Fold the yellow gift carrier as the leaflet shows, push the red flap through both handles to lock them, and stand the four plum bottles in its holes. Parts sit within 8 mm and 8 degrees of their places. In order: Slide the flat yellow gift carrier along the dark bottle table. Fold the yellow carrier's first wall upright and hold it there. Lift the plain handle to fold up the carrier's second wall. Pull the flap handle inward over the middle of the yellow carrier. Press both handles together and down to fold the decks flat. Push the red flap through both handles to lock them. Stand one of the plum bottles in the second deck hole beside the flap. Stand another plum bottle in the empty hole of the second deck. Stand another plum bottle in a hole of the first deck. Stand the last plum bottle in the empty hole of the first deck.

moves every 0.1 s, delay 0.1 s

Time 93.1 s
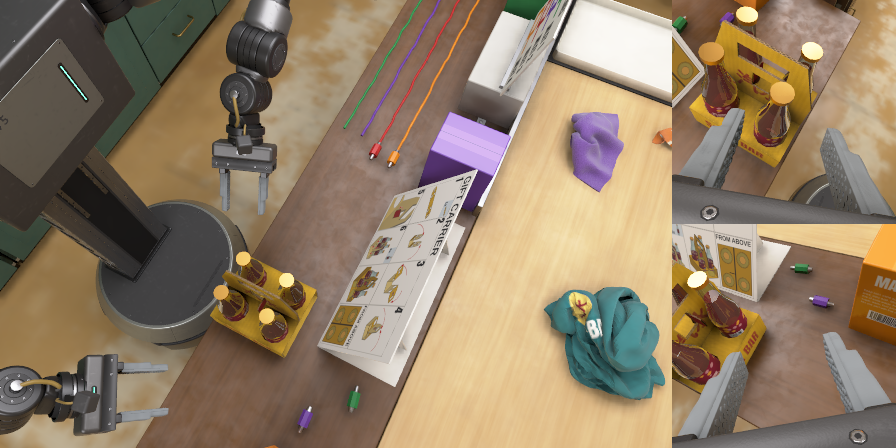C567 R428714267576564511514500401058e322657229 L454714347491566425401500512058e482650455

hold
hold
hold
hold
hold
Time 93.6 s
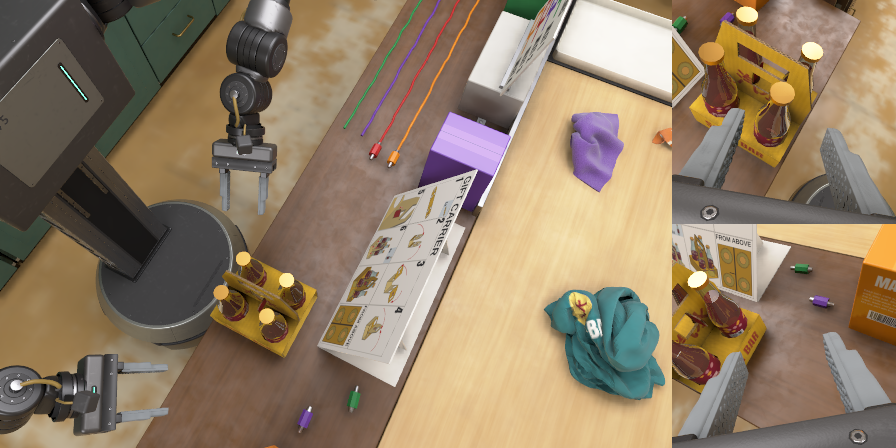C567 R428714267576564511514500401058e322657229 L455714347491566425401500512058e482650455

done
